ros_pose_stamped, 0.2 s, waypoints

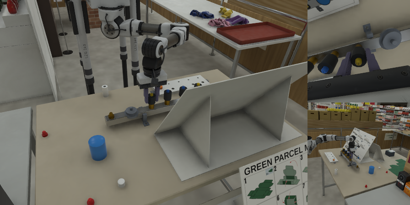R 726 25 945, 0 0 -100, -5 -100 0, 33. Base. Camera 1413 -266 1482, -73 32 -60, 39 92 2
pose: {position: {x: 0.7263, y: 0.0245, z: 0.9446}, orientation: {x: 1.000, y: -0.027, z: 0.002, w: 0.001}}
gripper: {position: 0.0332}
base: {forward: 0.0000, left: 0.0000, turn_left: 0.000}

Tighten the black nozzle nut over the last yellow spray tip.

pose: {position: {x: 0.7266, y: 0.0240, z: 0.9455}, orientation: {x: 0.999, y: -0.039, z: 0.001, w: -0.003}}
gripper: {position: 0.0243}
base: {forward: -0.0003, left: 0.0002, turn_left: 0.000}
